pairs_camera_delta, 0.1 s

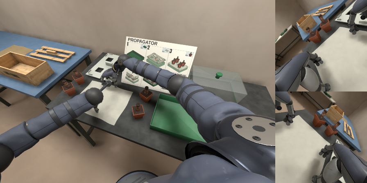R -183 -44 775, -4 66 75, -97 -20 13, 63, tips 15 8 124, 24 86 126, 6 86 125, -10 41 66, -22 39 60. L -257 91 656, -2 63 78, 85 41 -32, 62, tips 15 -8 125, 23 -86 126, 6 -86 125, -10 -40 66, -21 -39 60. Base. Head -29 49. Camera 591, 0 -66 -75

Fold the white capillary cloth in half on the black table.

R: position x=+1 y=+7 z=+8 rotation rx=+0.1 ry=+0.0 rz=+0.0 grip=-1 thumb thumb_x=+0 thumb_y=+0 thumb_z=+0 index index_x=+0 index_y=+0 index_z=+0 middle middle_x=+0 middle_y=+0 middle_z=+0 ring ring_x=+0 ring_y=+0 ring_z=+0 little little_x=+0 little_y=+0 little_z=+0 | L: position x=+0 y=+7 z=+9 rotation rx=+0.0 ry=+0.3 rz=+0.3 grip=+1 thumb thumb_x=+0 thumb_y=+0 thumb_z=+0 index index_x=+0 index_y=+0 index_z=+0 middle middle_x=+0 middle_y=+0 middle_z=+0 ring ring_x=+0 ring_y=+0 ring_z=+0 little little_x=+0 little_y=+0 little_z=+0 | base forward=+0 left=+0 turn_left=+0.0 | head pan=+0.2 tilt=+0.0
